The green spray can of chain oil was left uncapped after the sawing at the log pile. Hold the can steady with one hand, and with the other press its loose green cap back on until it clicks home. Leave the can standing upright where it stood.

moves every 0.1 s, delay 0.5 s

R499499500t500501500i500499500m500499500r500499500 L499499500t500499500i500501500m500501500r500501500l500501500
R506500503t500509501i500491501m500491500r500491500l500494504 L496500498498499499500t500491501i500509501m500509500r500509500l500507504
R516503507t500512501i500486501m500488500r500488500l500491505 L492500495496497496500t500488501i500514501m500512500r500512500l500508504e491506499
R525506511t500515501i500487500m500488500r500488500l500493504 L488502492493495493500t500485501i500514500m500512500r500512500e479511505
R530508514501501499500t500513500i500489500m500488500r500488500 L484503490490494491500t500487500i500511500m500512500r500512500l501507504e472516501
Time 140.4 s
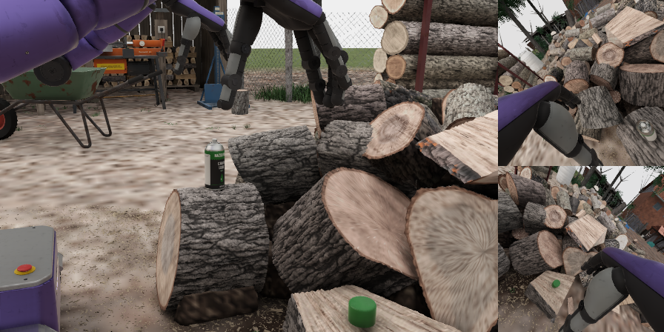C515 R515523476500600500594500535168t526482716i537682718m507683719r478684713l451681680e410504382 L466521664500600500406500465168t526518716i537318718m507317719r478316713l451319680e335518655

R532510515t500513500i500488500m500488500r500488500l501492504 L482505488488493491500t500487500i500512500m500512500r500512500l500509504e471521489
R532512515501501497500t500513500i500488500m500488500r500488500l501489504 L482507487488492491500t500488500i500513500m500512500r500512500l500511504
R532515515501501496500t500513500i500488500m500488500r500488500l500490504 L483508486488492491500t500487500i500512500m500512500r500512500l500508503e470521482
R531517514501502495500t500505500i500495500m500488500r500489500l500493503 L483509487488493492500t500495500i500505500m500512500r500512500l500506502e466516492
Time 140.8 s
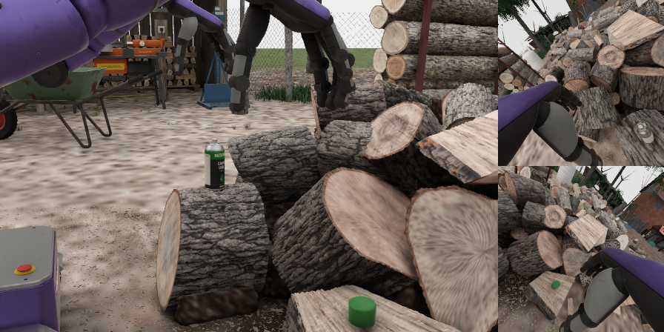C515 R521525478498600499593502535149t526494718i537668720m507671719r478672713l451673684e414503387 L463522661506600495408503461149t527506718i537332719m507329719r478328713l452330686e330521656

R529519513t500503500i500495500m500495500r500495500l500491502 L483510487488493492500t500497500i500504500m500505500r500505500l499502500e465515490
R528521513502501495500t500499500i500499500m500501500r500496500 L484510486488493491500t500501500i500501500m500499500r500504500l499502499e467517479
R526525512t500506500i500496500m500500499 L485512486488493491500t500494500i500504500m500500499e466517477
R524527511502502495500t500503500i500498500m500497500 L486514486488493491500t500497500i500501500m500503500l499497498e463513484
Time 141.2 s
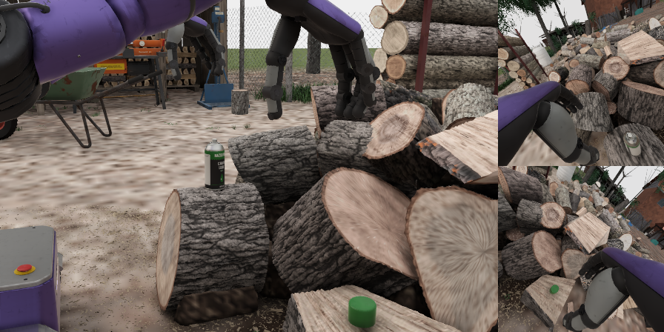C515 R536531485497600500594503535117t526511718i537653719m507656719r478656713l452661689e422502398 L457524655523595479414510449117t526489718i537348719m507344719r478344713l453345691e314532650

R522527510t500506500i500496500m500497500 L487515486488493491500t500494500i500504500m500503500l500499499e460509490
R520529510t500513500i500493500m500495500 L488517486488493491500t500487500i500507500m500505500e460507490
R519532508501502495500t500499500i500501500m500499500 L490518486488493491500t500501500i500499500m500501500e463507480
R516534508 L491520487488492491500i500497500e466507474
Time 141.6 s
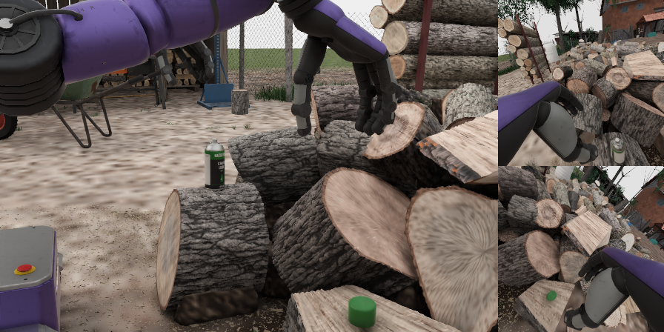C515 R549541491497600500594502534110t527514718i537649719m507651719r478649713l452652691e426502408 L451528648539586467422512438110t527486718i537351719m507349719r478351713l452349692e295540642

R514534506 L493520488488492490500e468506477
R512535505 L494522489488492490500e471504480
R510537505501502496500 L496523490488492490500e475502481
R508537504 L497522490488492490500e480501479
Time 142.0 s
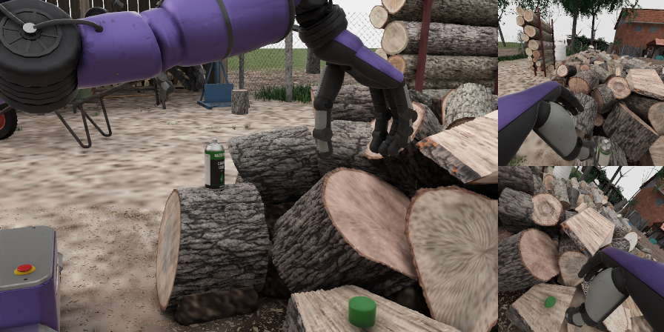C515 R558554496498600501594501533094t527525718i537643719m507646719r478649713l452652691e427502416 L448534642554573458431510429094t527476718i537357719m507354719r478352713l452348691e276544635

R506537503 L499523491488492491500e486501477
R505538501501502496500 L501524492488492491500e492502475
R503538501 L502523492489492491500e497503473
R501539501 L502522494489492491500e503503468
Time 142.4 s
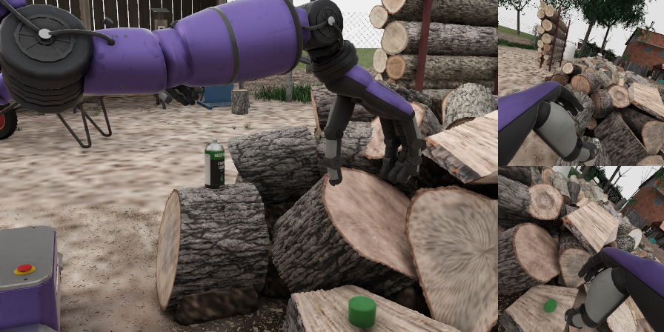C515 R565570498499600502595500532104t526517718i537648719m507647719r478649713l452652691e428504423 L447542637569555453441507420104t526483718i537353719m507353719r478352713l452348691e260545626

R500534500 L503518495491493493500e508503467
R499527500 L502514496493495495500e511503471
R498516499 L501508498496496498500e512502480
L500503499498498500500e511501490
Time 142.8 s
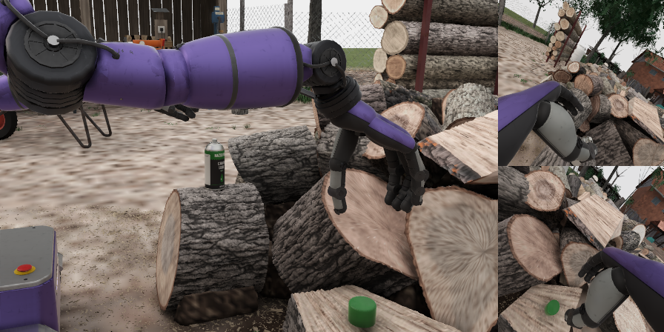C515 R568587500500600503595499530104t526517718i537648719m507647719r478649713l452652691e427506429 L448551634581536454450500413105t527484718i537353719m507353719r478352713l452348691e252545616

Le510501496
hold
R499500500
hold
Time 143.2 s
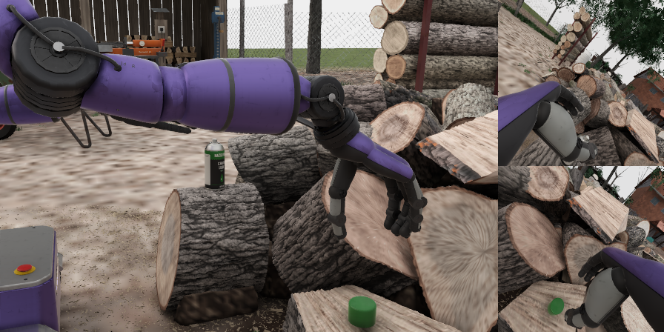C515 R568599500501600503595498530104t526517718i537648719m507647719r478649713l452652691e426507432 L449557633587523456456495410105t527484718i537353719m507353719r478352713l452348691e252546605

hold
L499498500
hold
hold
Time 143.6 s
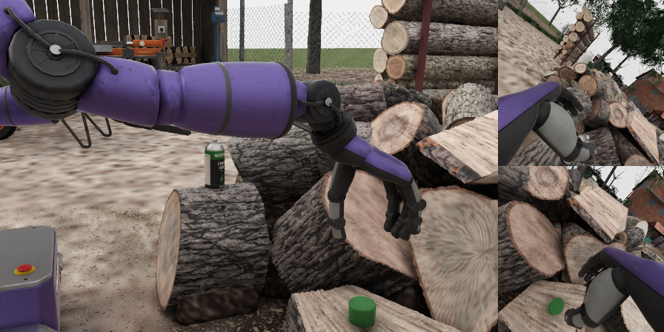C515 R568599500503600503595497530104t526517718i537648719m507647719r478649713l452652691e425508432 L449557632587523457457494410105t527484718i537353719m507353719r478352713l452348691e252546603

hold
R499501500 L499502500
R498508499e504505515 L498508500e509509495
R497516499e503517515 L498516499e510517489
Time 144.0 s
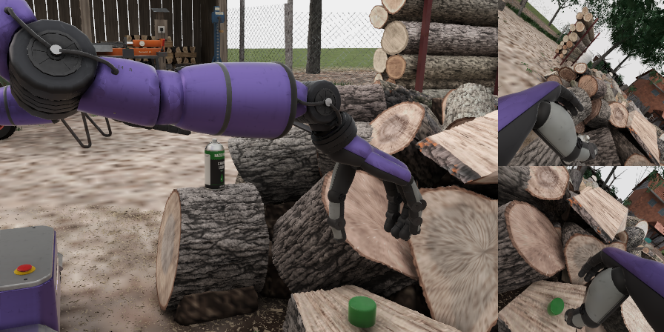C515 R568599500503600503595497530104t526517718i537648719m507647719r478649713l452652691e425508432 L449557633587523457457494410105t527484718i537353719m507353719r478352713l452348691e252546603

R495526499e503524515 L498524499e510522489
R498528500e504523516 L500525499500500500500e510522491
R499523500e506520516 L499524499e510521493
R499520500500500500500e506518513 L499521500e509520494
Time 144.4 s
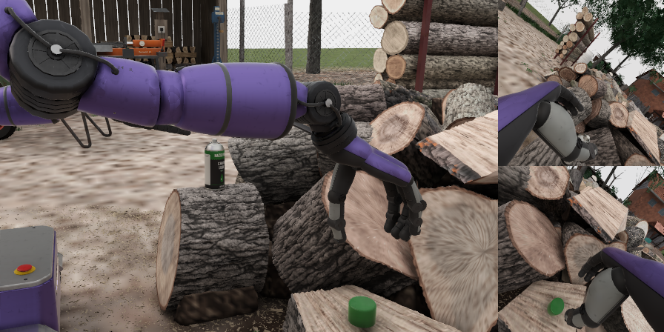C515 R569600500503600503595496530104t526517718i537648719m507647719r478649713l452652691e425509433 L449558633587523457457494410105t527484718i537353719m507353719r478352713l452348691e252547602

R499518499e506518512 L499519500e509520494
R499519500e506519511 L499518500e509520494
R499519500e506520511 L499519500e509521495
R499518500e506520510 L499518500e509521495
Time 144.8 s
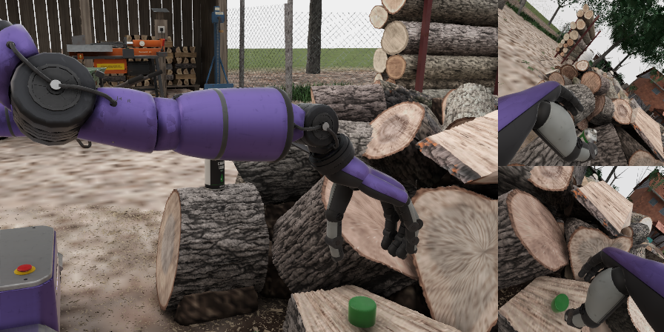C515 R567613500502600503595497530105t526517718i537648719m507647719r478649713l452652691e424522434 L449570632587524456456494410105t527484718i537353719m507353719r478352713l452348691e253556598

R499517500e506520510 L500518500e509521496
R500517500e506520510 L500518500e509521496
R500517500e506520510 L500518500e509521495
R500514501e506521509 L500514500e510521494
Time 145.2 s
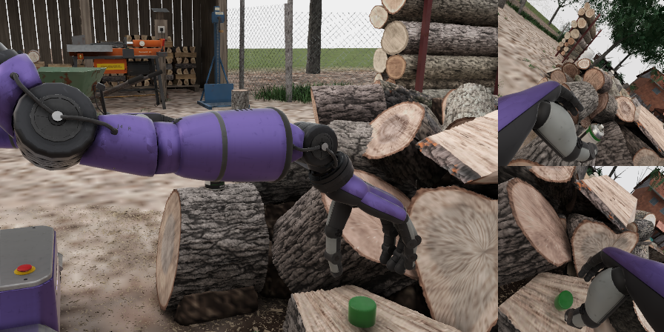C515 R567622499502600503595497530105t526517718i537648719m507647719r478649713l452652691e423533435 L449579632587524456457494410105t527484718i537353719m507353719r478352713l452348691e254564596

R501506501500500499500e506519508 L501508500500499499500e511520492
R502499500e506509509 L501501500e510511493
R502496500 Le509503497
hold
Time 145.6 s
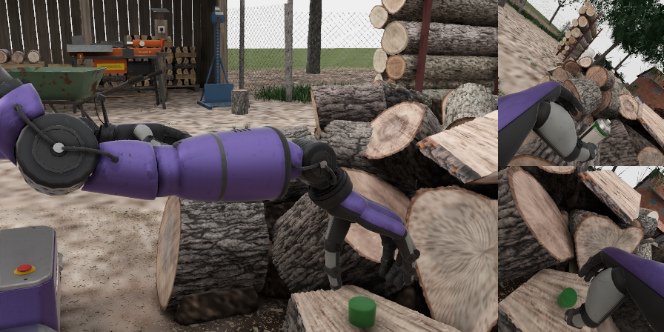C515 R567630499502600503595497530105t526517718i537648719m507647719r478649713l452652691e423544435 L449587632587524456457494410105t527484718i537353719m507353719r478352713l452348691e255572593

hold
hold
R498508500t500503500i500497500m500497500r500497500l500497500 L507502497t500496500i500503500m500503500r500503500l500505500
R499513500t500512500i500488500m500488500r500488500l500488500 L516504493t500488500i500512500m500512500r500512500l500513500e519505507
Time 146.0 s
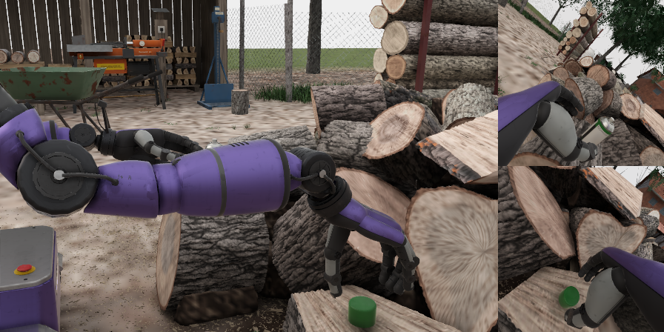C515 R568631500504600503595496530105t526517718i537648719m507647719r478649713l452652691e423550435 L449588632587523457457494410105t527484718i537353719m507353719r478352713l452348691e257577591

R499520500t500512500i500488500r500488500l500488500 L525506489t500488500i500512500r500512500e525506510
R499519499500500500500t500502500i500499500m499500500r500495500l500496500 L528506488t500497500i500501500m499500500r500505500l499503500e530505507
R500515500t500509499i500496500m500499500r500497500l500498500 L530503486t500490499i500504500m500501500r500503500l500501500e532504506
R499516500t500498500i500499500m500500501 L528503487t500502500i500501500m500500501e531503504
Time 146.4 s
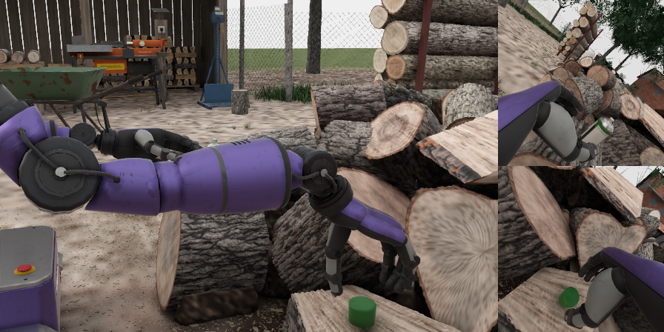C515 R568632500503600503595496530104t526517718i537647719m507647719r478648713l452651691e423550436 L450589632587524457457494410104t527483718i537353719m507353719r478352713l452350691e258577590

R498518500t500508500i500493500m500495500 L523502489t500493500i500507500m500505500e527502504
R498517500t500501501i500497500r500497500l500498500 L517500492t500499500i500503500r500503500l500504500e521502504
R499511500t500511500i500489500m500490500r500489500l500490500 L511499494t500489500i500511500m500510500r500511500l500512500e517501503
R498508499t500510500i500488500m500488500r500488500l500488500 L508499496t500490500i500512500m500512500r500512500l500513500e514501503
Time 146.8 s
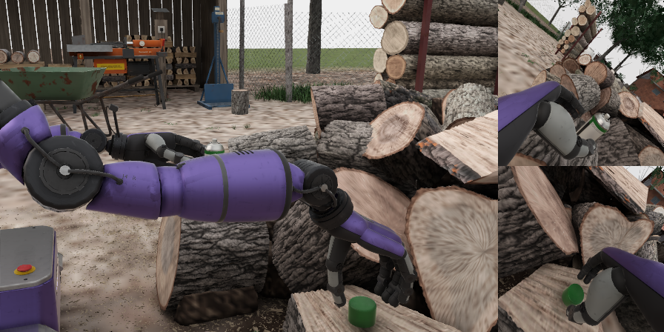C515 R569641500502600503595497530087t526527718i537639719m507640719r478638713l452641691e424549438 L463592627587523457457494410086t527473718i537361719m507360719r478362713l452359691e267579594

R499503499t500511500i500488500m500488500r500488500l500489500 Lt499490500i500511500m500512500r500512500l500506500e510500503
Rt500503500i500499500m500489500r500495500l500495500 Lt500501500i500501500m500500499r500504500l500503500
Rt501506498i500496499m500501499l500497500 Lt501492498i500504499m500499499
Rt501516496i500492498m500500498 Lt502481496i500508498m500501499
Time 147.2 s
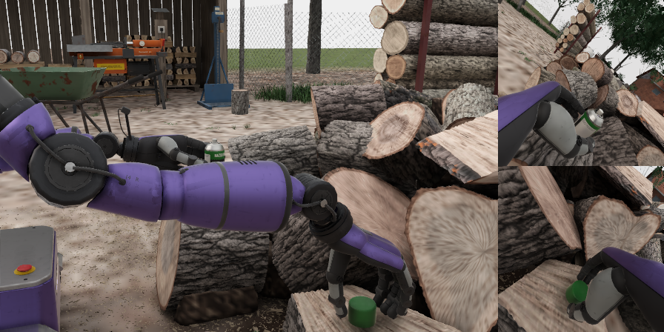C515 R568649500502600503595497530073t527533718i537631720m507634719r478632713l452636691e425549441 L471593623587523457457494410072t527466717i537369720m507367719r478368713l452366691e274580595

Rt502524494i500488497m501498497 Lt502476495i500512497m500505499
R499499500 L500499500r500504499
Rt502522496i499485497m500493499r500498500l500498500 Lt501477496i499516497m500508499l500503500
Rt502521496i499484497
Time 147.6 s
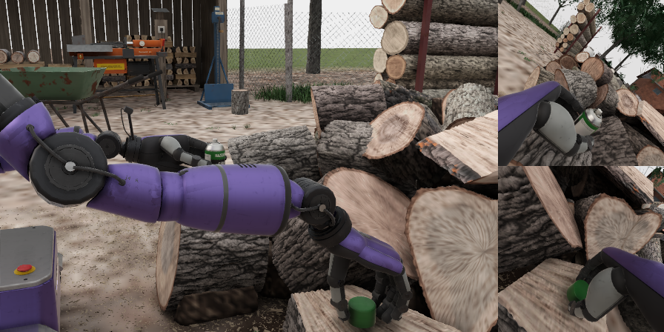C515 R568649500503600503595497530059t527538718i537624720m507623720r478621713l452625691e425549441 L472593623587524457457494410063t526463718i537375720m507373719r478378713l452374691e275580595

Lt501477495
hold
hold
hold
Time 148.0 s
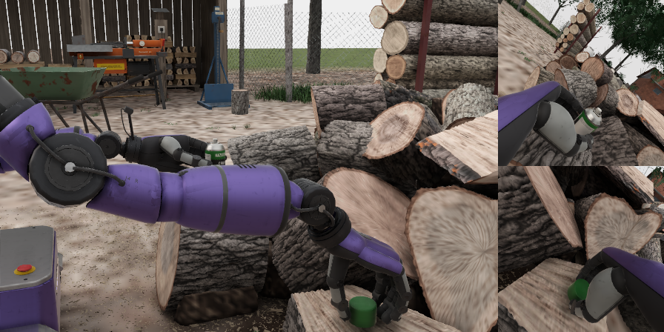C515 R568650500503600503595497530057t526542717i537625719m507625718r478621713l452624691e424549441 L472593623587524457457494410060t527460717i537375719m507374719r478378713l452375691e275580595

hold
R498498500
hold
hold
